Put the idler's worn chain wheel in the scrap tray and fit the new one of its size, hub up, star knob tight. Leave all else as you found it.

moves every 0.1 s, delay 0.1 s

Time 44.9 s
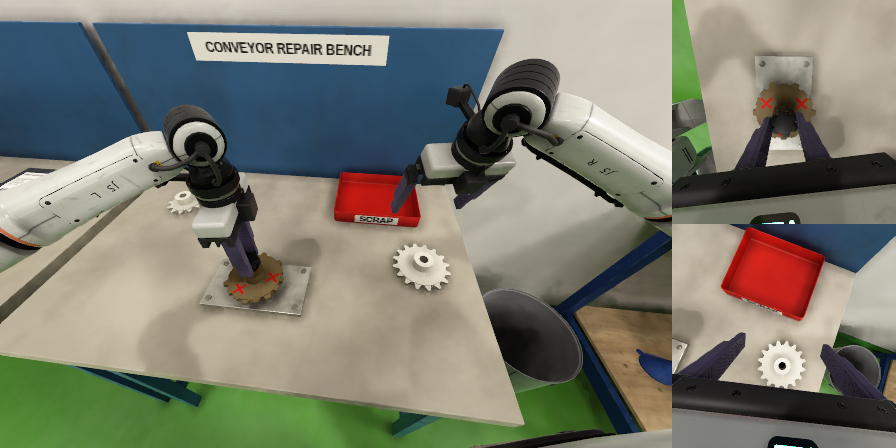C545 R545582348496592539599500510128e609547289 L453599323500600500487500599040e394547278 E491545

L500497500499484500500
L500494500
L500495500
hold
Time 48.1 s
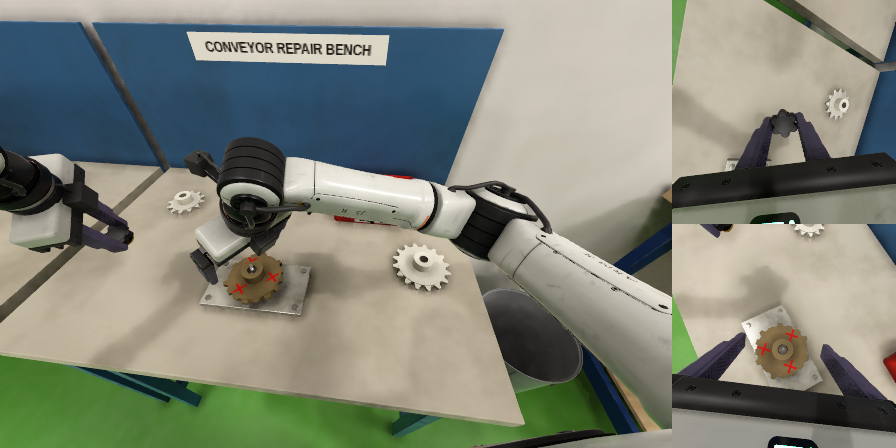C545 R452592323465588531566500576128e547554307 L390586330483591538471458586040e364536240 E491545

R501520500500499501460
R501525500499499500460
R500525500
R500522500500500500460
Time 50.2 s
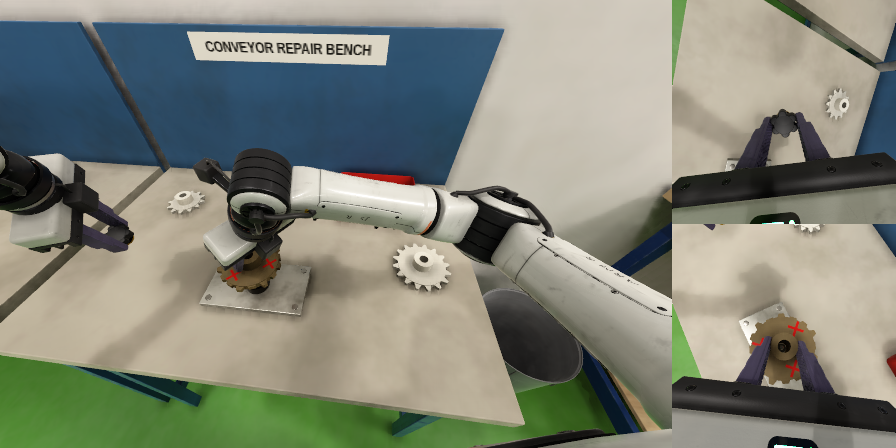C545 R453593324465588531566500576043e549554307 L390587330484591538471458586040e364536240 E491545

R536497533500509500500
R541505538500511501500
R541506538500511500500
R541505538500511500500
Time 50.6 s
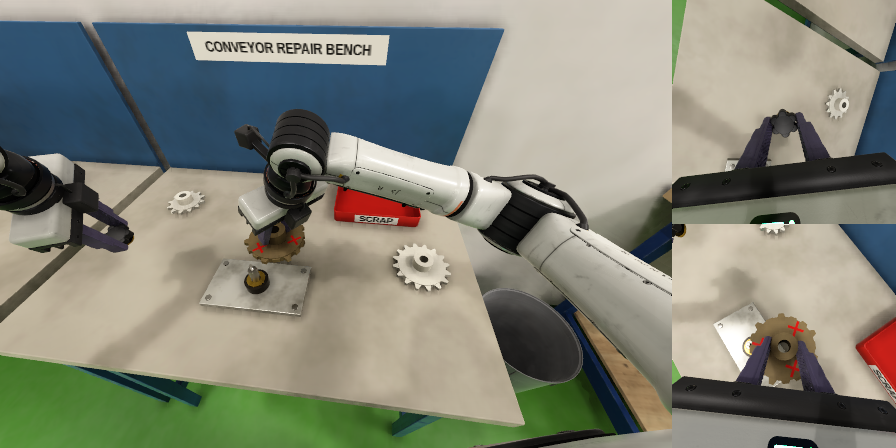C545 R467589337468588534575501567043e560552308 L390586330484591538471458586040e364536240 E491545

R541505538500511500500
R541506538500511500500
R541505538501510500500
R541505538501510499500
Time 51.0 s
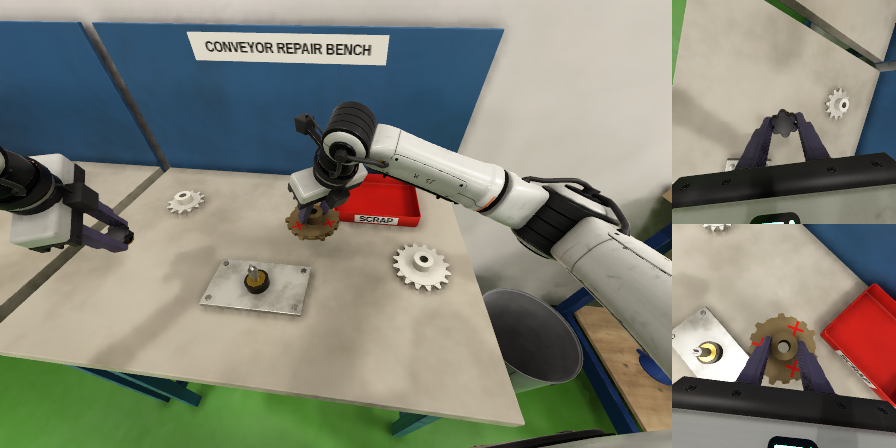C545 R485592354474589539585501553043e572553307 L390586330484591538471458586040e364536240 E491545

R541505537500511499500
R541505537500511500500
R542505538501511500500
R541505537501511500500
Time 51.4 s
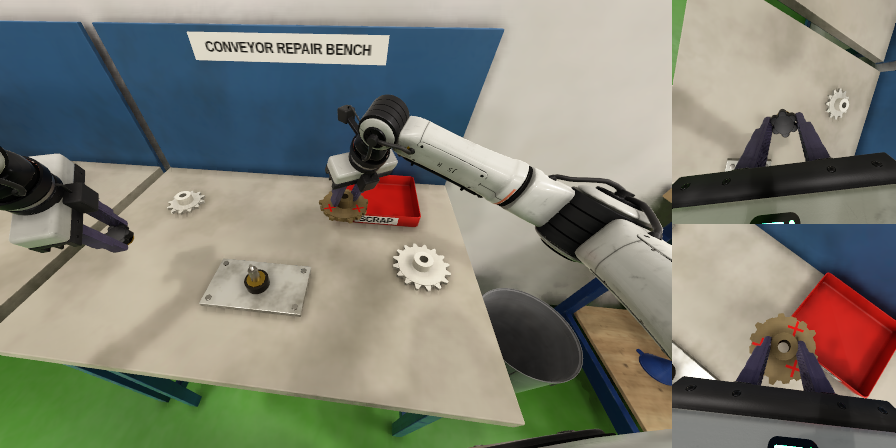C545 R504595371481589542592501539043e579552305 L390587330483591538471458586040e364536240 E491545

R541505537500510500500
R540506536500510500500
R537509533501510500500
R526512523501507499500
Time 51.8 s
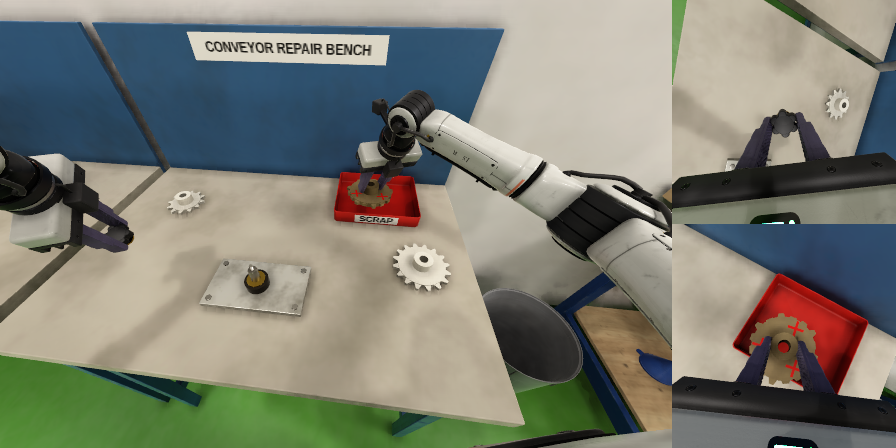C545 R522598388488589544597501524043e581551305 L390587330483591538471458586040e364536240 E491545

R513514513501504499500
R504509505
hold
hold
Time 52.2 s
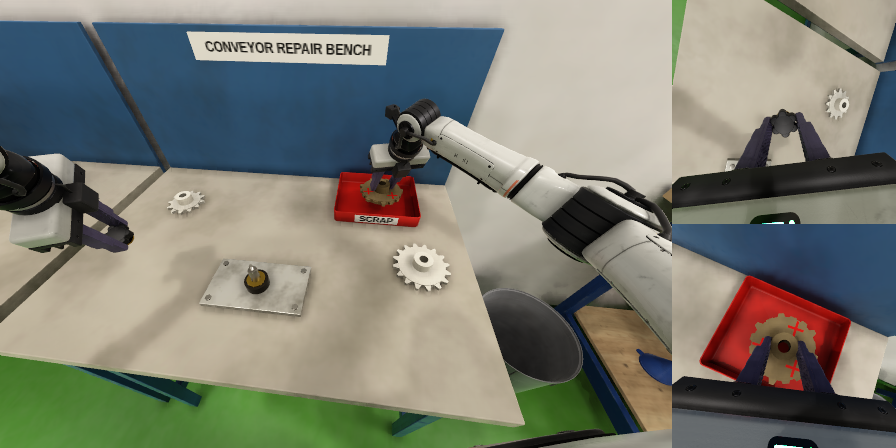C545 R530603395492589546599500517043e580552305 L390587330483591538471458586040e364536240 E491545

hold
R500509500
R500518500
R499521499
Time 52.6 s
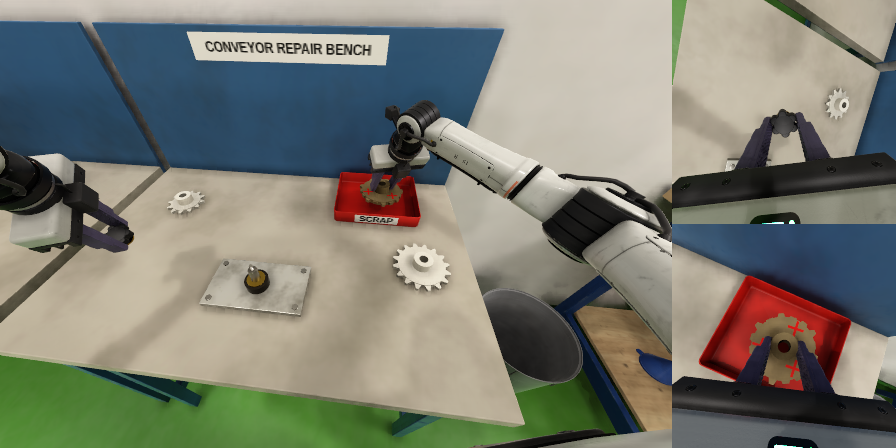C545 R530604395492589546599500517043e580553305 L390587330483591538471458586040e364536240 E491545

R499518499
R500515500
R500511500500500501540
R500506500500500501540
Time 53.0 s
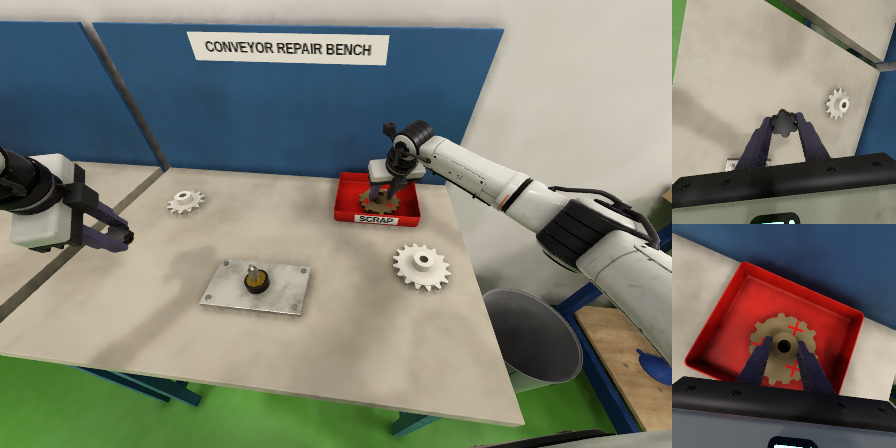C545 R530613395492589546599500517043e580556304 L390587330483591538471458586040e364536240 E491545

R501502500500500500540
R501501500500500499540
R500501500500500500529
hold
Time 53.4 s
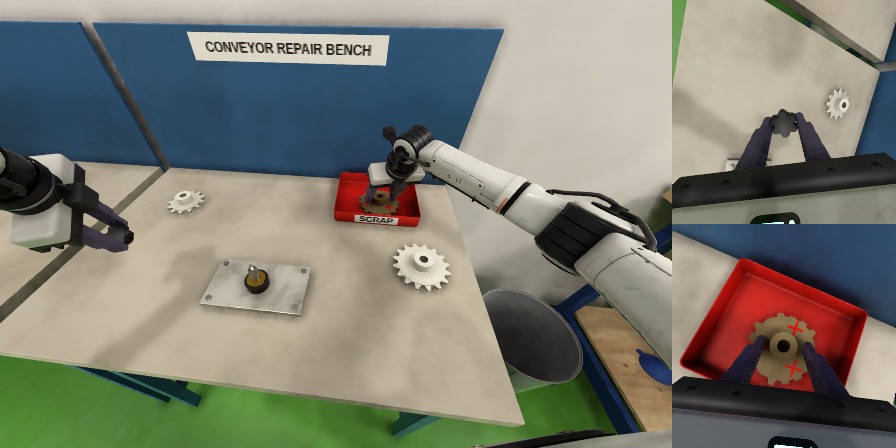C545 R530615395492589546599500517077e580557303 L390587330483591538471458586040e364536240 E491545

hold
hold
R500490498
R501479496 L500500500
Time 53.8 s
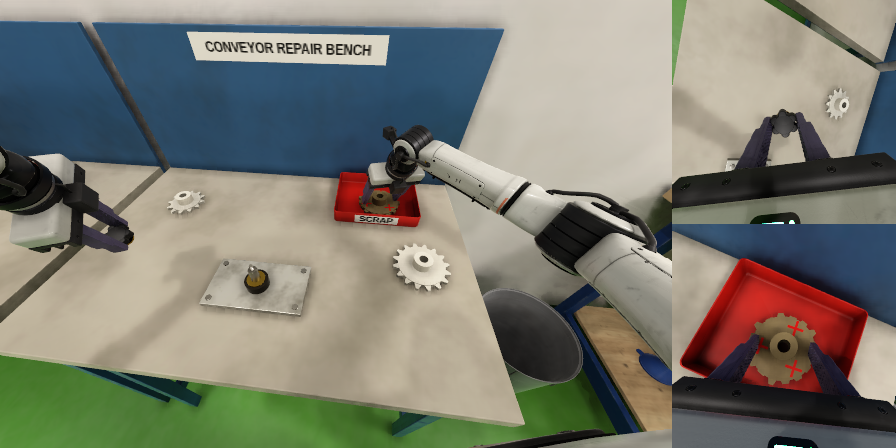C545 R530614394492589545599501517084e580557303 L390587330483591538471458586040e364536240 E491545

R503467493
R505462487
R508466475498501500500
R511475463497501499500
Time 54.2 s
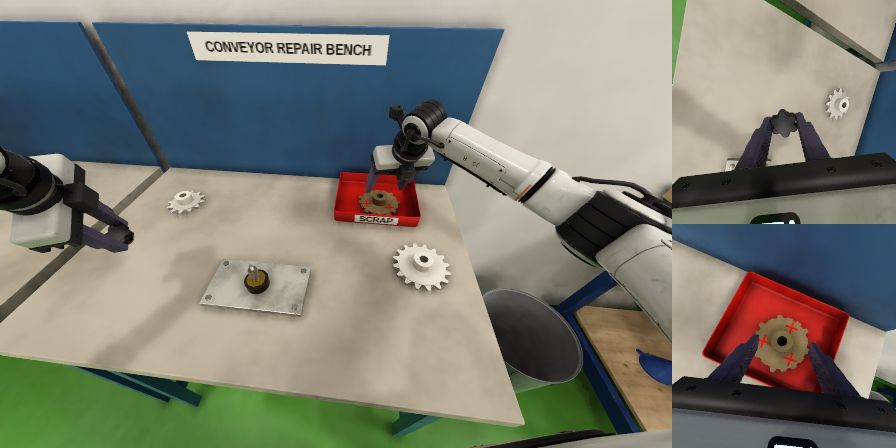C545 R531600390492589546599501517084e584553303 L390587330484591538471458586040e364536240 E491545

R513487455497501499500
R515497452497502500500
R516502451497502500500
R515504451497502500500
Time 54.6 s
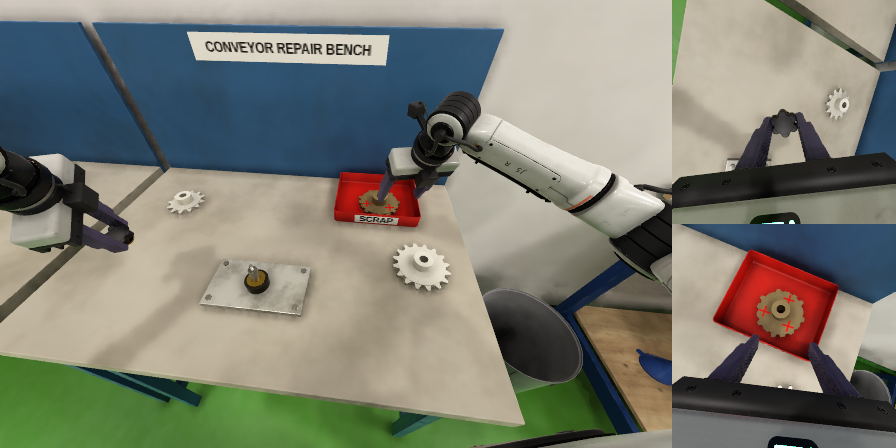C545 R537594370493590543599501514084e597551297 L390587330484591538471458586040e364536240 E491545

R514507451
R515508452498502499500
R514509454498503499500
R512509457
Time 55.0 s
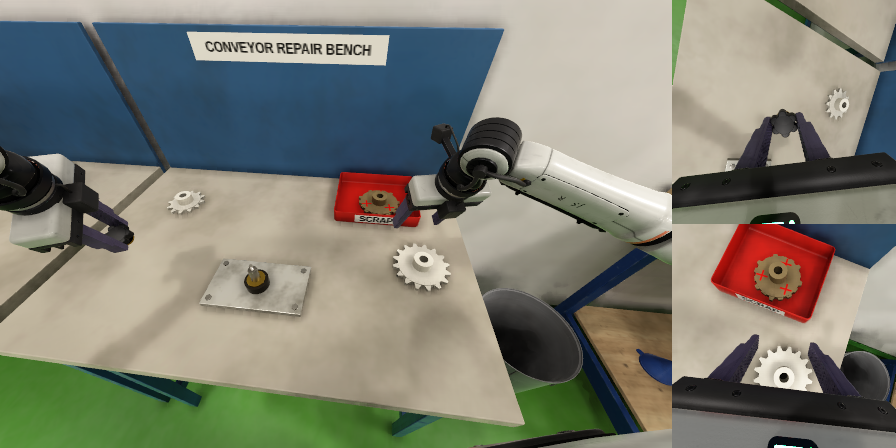C545 R544597349495591542599500511084e610552287 L390587330484591538471458586040e364536240 E491545

R510508466498501500500
R507506477499501500500
R504503488499501500500
hold
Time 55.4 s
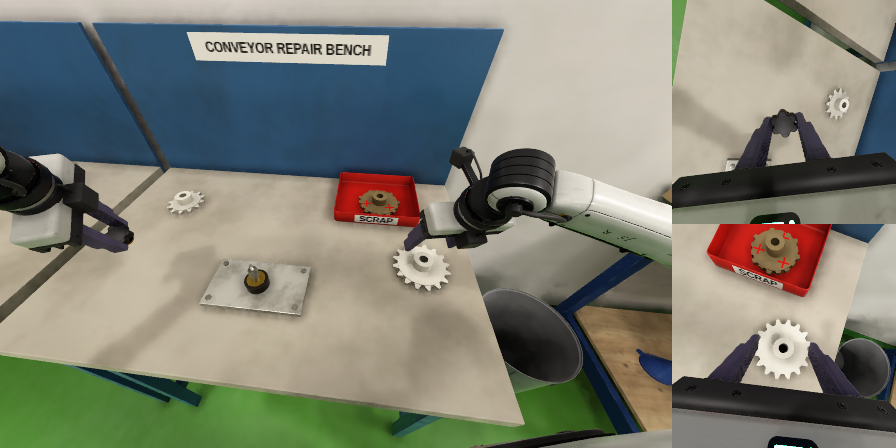C545 R548600336496591542600500509084e618551278 L390587330483591538471458586040e364536240 E491545

R500501500
hold
hold
hold
R500510501
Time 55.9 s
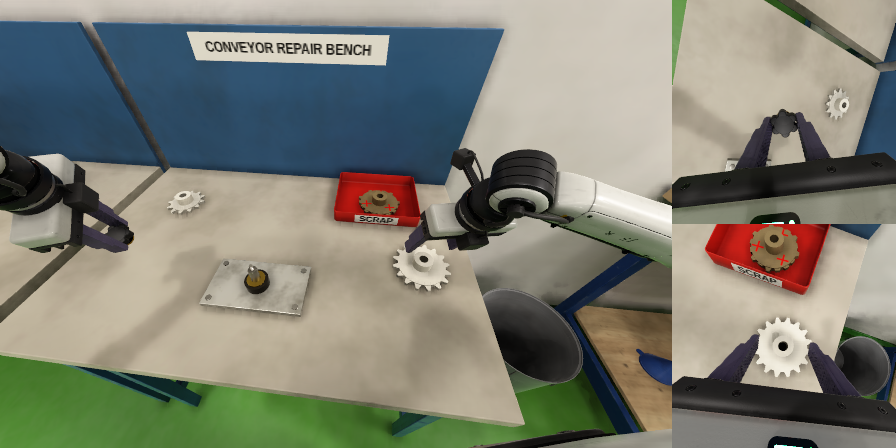C545 R548600336496591541600500509084e618551278 L390587330483591538471458586040e364536240 E491545

R500520502
R500526502
R500526502
R501523501
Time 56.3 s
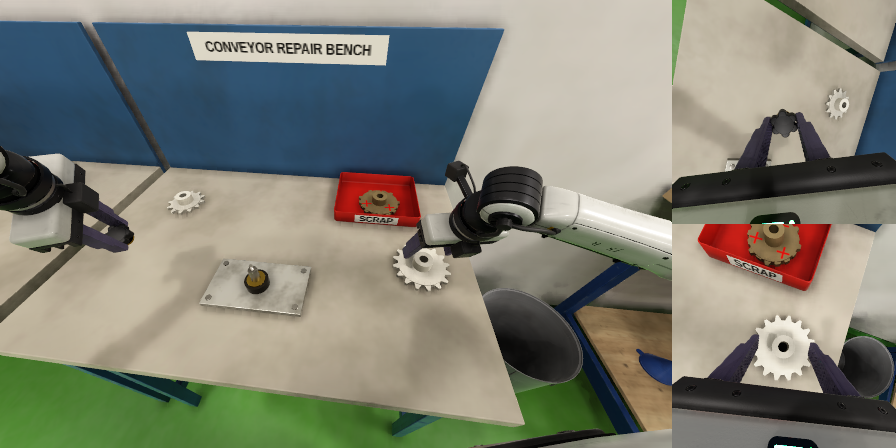C545 R548607337496591541600500509084e618553277 L390587330483591538471458586040e364536240 E491545

R501518500
R500510500
R500503500
hold
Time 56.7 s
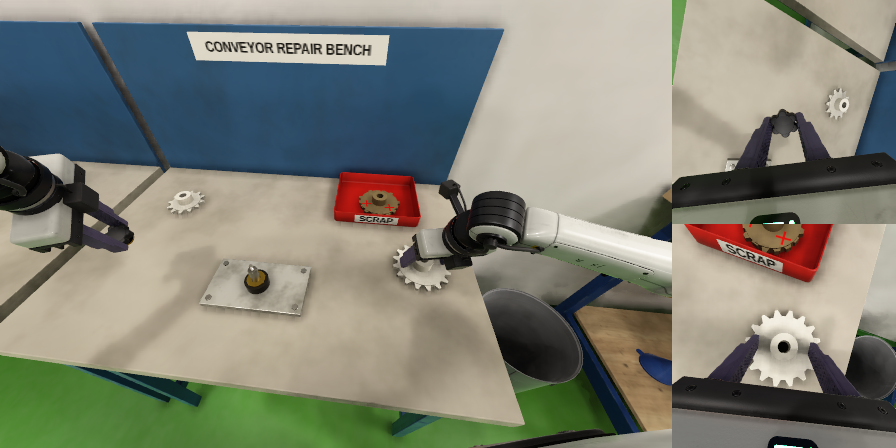C545 R548615337496591541600500509084e618556276 L390587330483591538471458586040e364536240 E491545

hold
R500500500500500500460
R500500500500500500460
R500500500500500500460
hold
R500500500500500500460
R500500500500500500473
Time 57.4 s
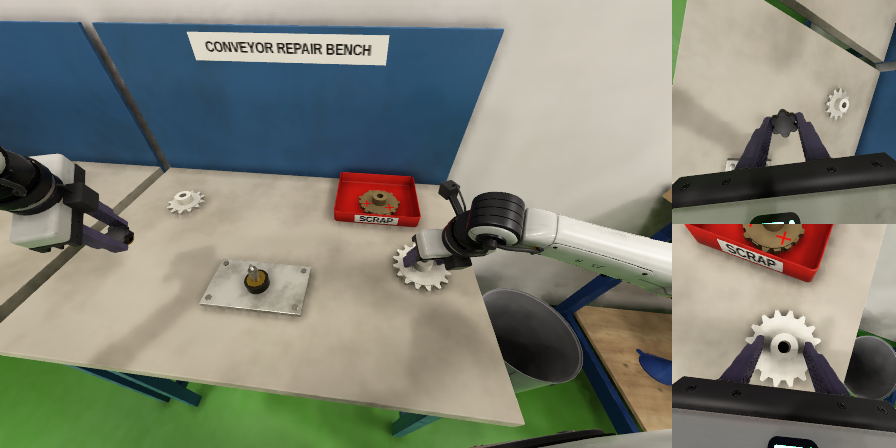C545 R548615337496591541600500509057e618556276 L390587330483591538471458586040e364536240 E491545

hold
hold
hold
hold
R500489500
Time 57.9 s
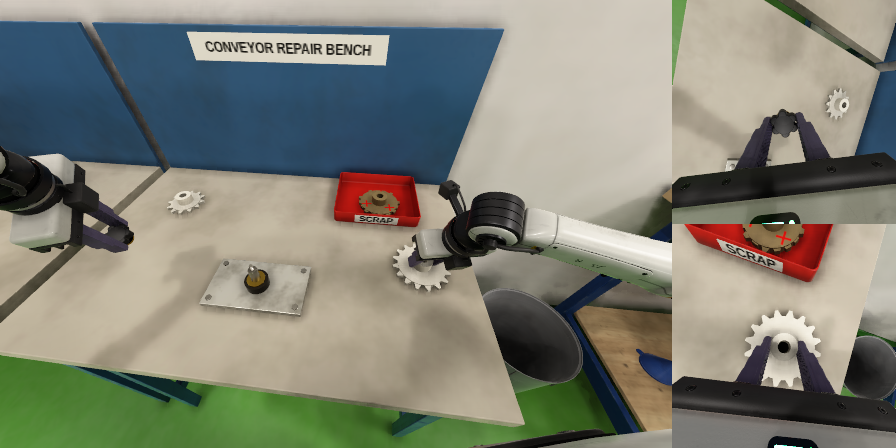C545 R548615337496591541600500509043e618556276 L390587330483591538471458586040e364536240 E491545

R498478500
R491468499500498500500
R481464497500496500500
R466472495500492500500e481497524
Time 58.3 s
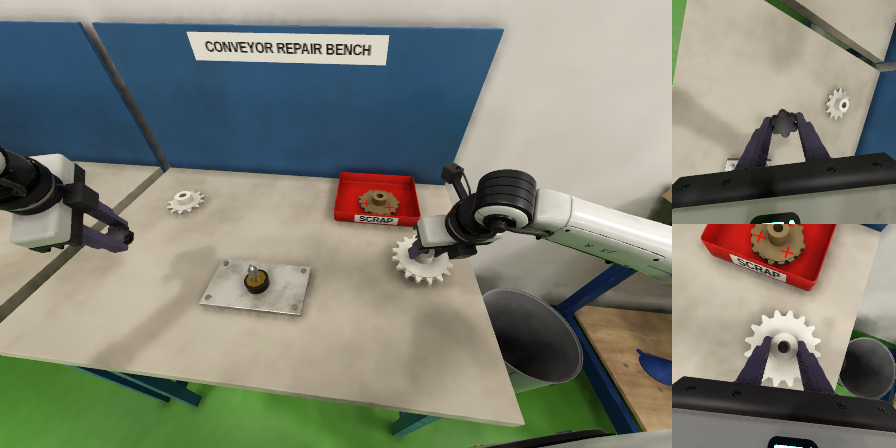C545 R545605336495591541599500511043e617554278 L390587330483591538471458586040e364536240 E491545

R453483495501489500500
R448488494500488500500
R447490493500488500500
R446490492500488501500
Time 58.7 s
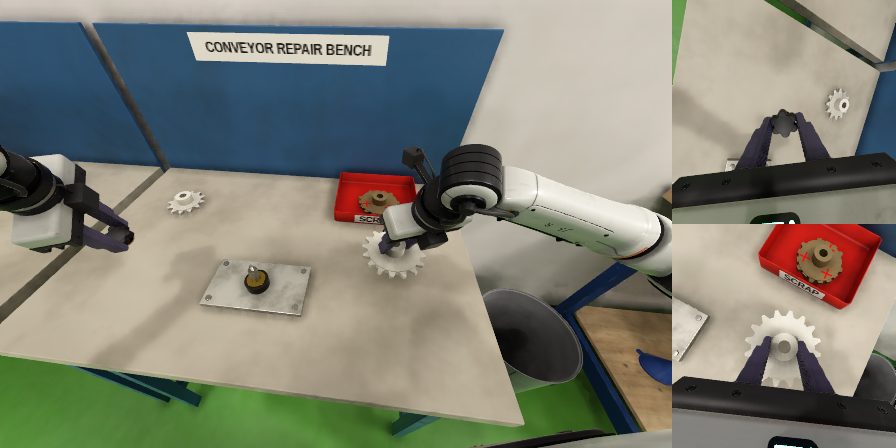C545 R525597334489591539596500527043e605555290 L390587330483591538471458586040e364536240 E491545

R446489492501487501500
R447489493501487500500
R447490493500488500500
R447491492500488501500
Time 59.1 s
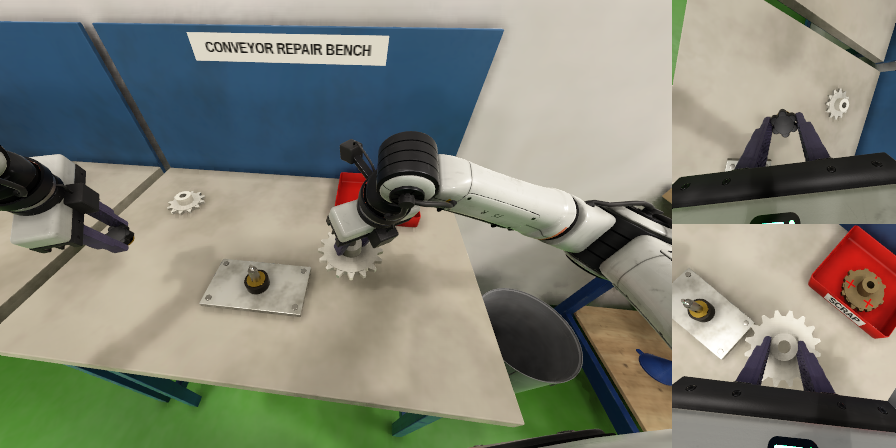C545 R501593331482591537589499545043e587556301 L390587330483591538471458586040e364536240 E491545

R447492492500487501500
R447494492500487501500
R446496492501488501500
R446498492501488501500
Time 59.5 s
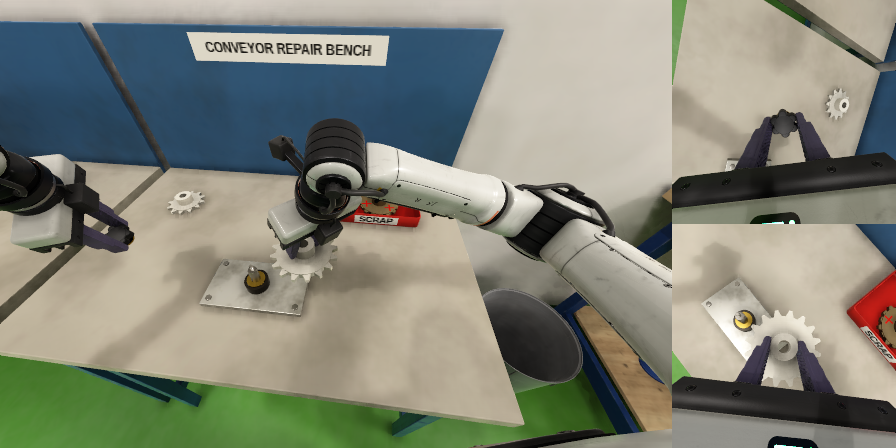C545 R477590327475591532579500561043e567554307 L390587330483591538471458586040e364536240 E491545

R448500493500487501500
R455504494500489501500
R464509495501492501500
R480513497501495501500
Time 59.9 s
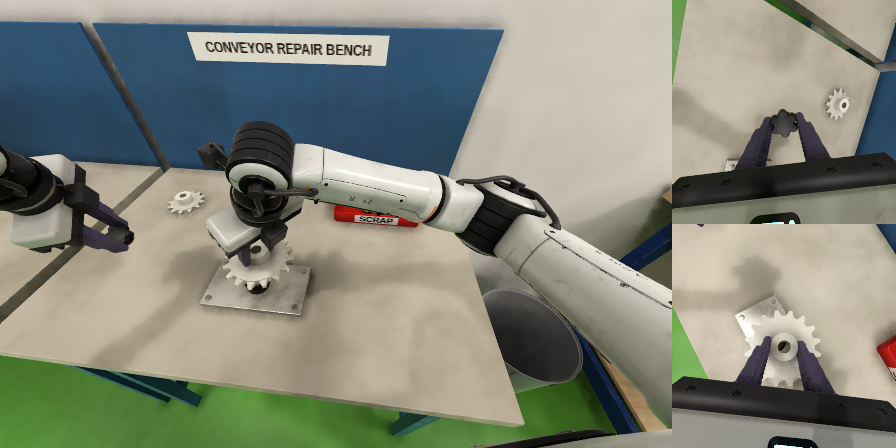C545 R456592324470591527567500574043e549552308 L390587330483591538471458586040e364536240 E491545

R494515499
R500510500
hold
hold
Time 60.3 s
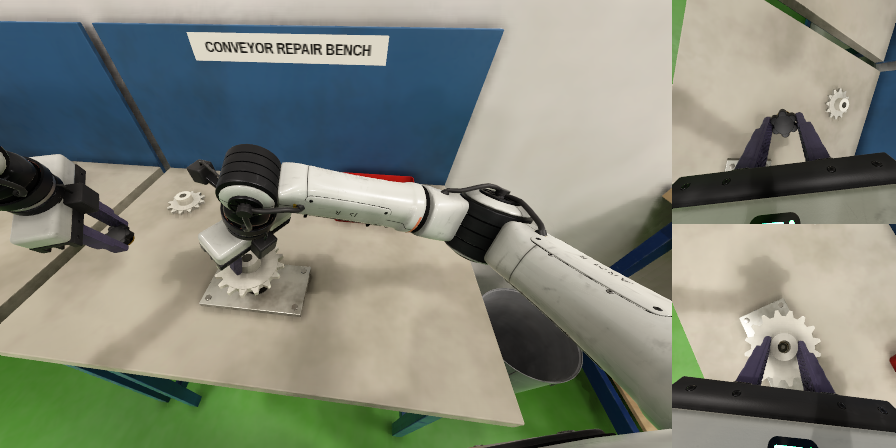C545 R452597323468591527565500576043e546554307 L390587330483591538471458586040e364536240 E491545

hold
R501502500
R501504500
R500505500
R500505500
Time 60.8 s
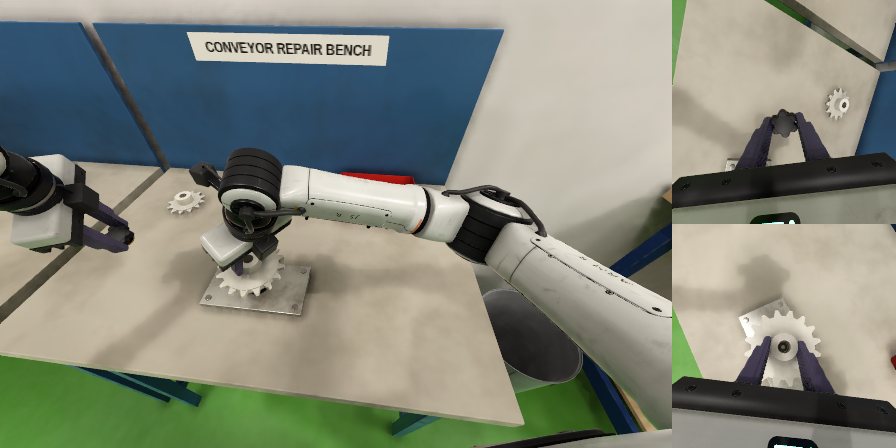C545 R452598323468591527565500576043e546555307 L390587330483591538471458586040e364536240 E491545

R500505499
R501505500
R500505500
R500505500
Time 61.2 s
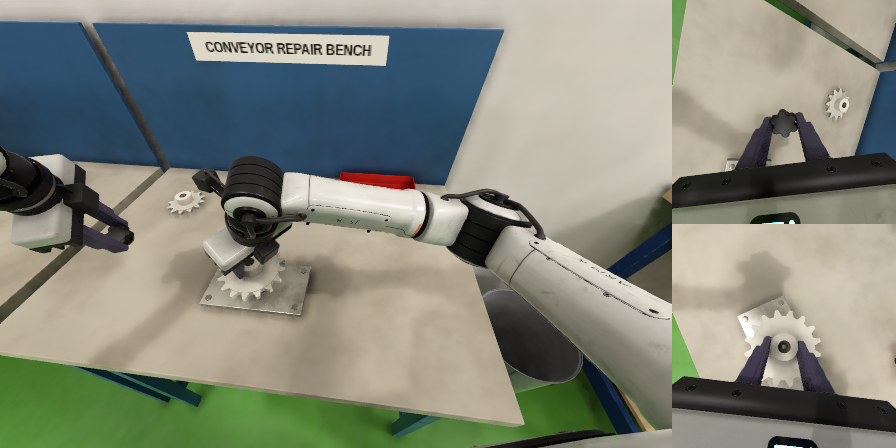C545 R452600323468591527565500576043e547556307 L390587330483591538471458586040e364536240 E491545

R500505500
R500505500
R501505500
R501505500
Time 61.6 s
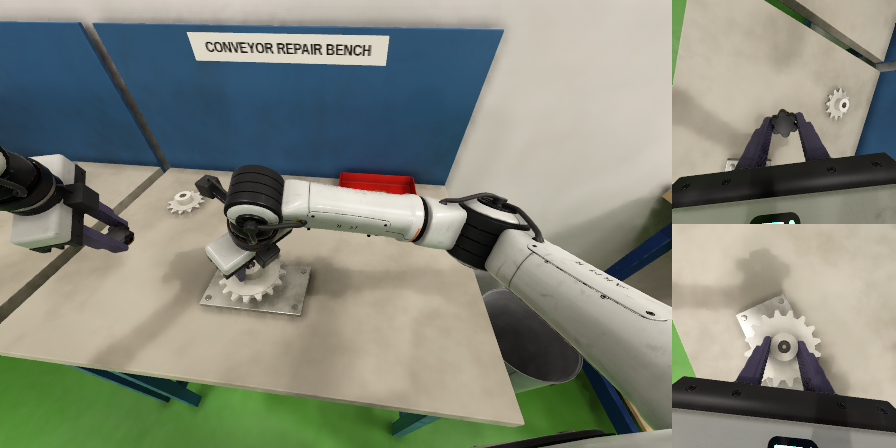C545 R452603323468591527565500576043e547557306 L390587330483591538471458586040e364536240 E491545

R500505499
R500505500
R500505500
R500504500
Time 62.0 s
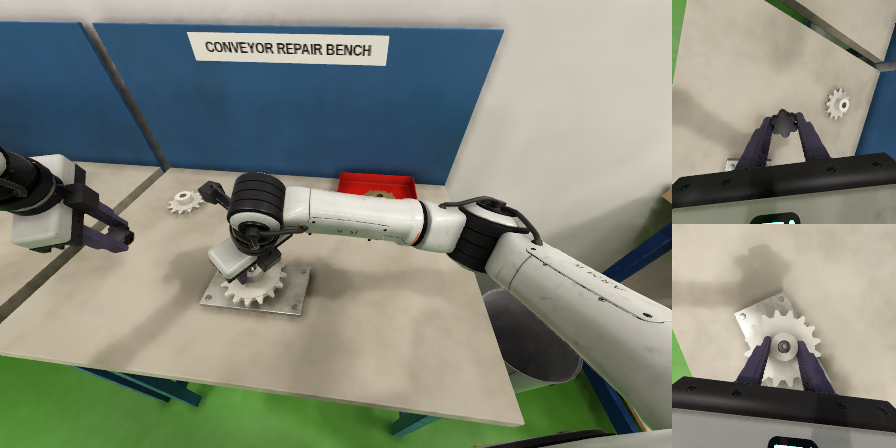C545 R452605323469591527565500576043e547559306 L390587330483591538471458586040e364536240 E491545

R501504500
R501505500
R501505500
hold
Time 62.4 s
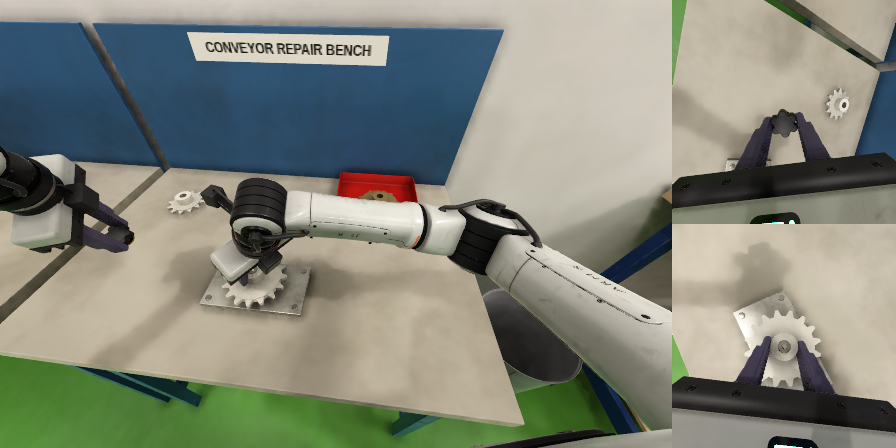C545 R452607323468591527565500576043e548560306 L390587330483591538471458586040e364536240 E491545

R500500500
hold
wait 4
R500500500500500500533
R501500499
